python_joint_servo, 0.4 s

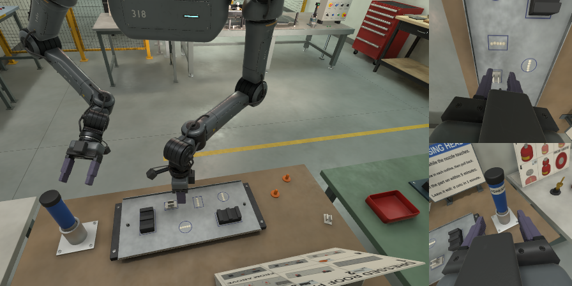R joints -33 45 -48 111 58 -12 30, 283 -294 181, 89 -11 -45, -12 -99 0, 72. L joints -9 8 -44 96 13 -84 124, 272 30 91, 0 0 -100, 100 4 0, 35. Torso joints 710. Base. Camera 751 101 758, -75 5 -66, 2 100 5
right.servo_j([-0.573, 0.779, -0.835, 1.942, 1.014, -0.207, 0.526])
right.gripper.move(0.072)
left.servo_j([-0.160, 0.131, -0.776, 1.683, 0.225, -1.472, 2.172])
left.gripper.move(0.035)
torso.move(0.710)
base.move(0.000, 0.000, 0.000)

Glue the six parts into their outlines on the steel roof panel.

right.servo_j([-0.573, 0.778, -0.835, 1.942, 1.015, -0.207, 0.525])
left.servo_j([-0.300, 0.162, -0.482, 1.793, -0.003, -1.447, 1.825])
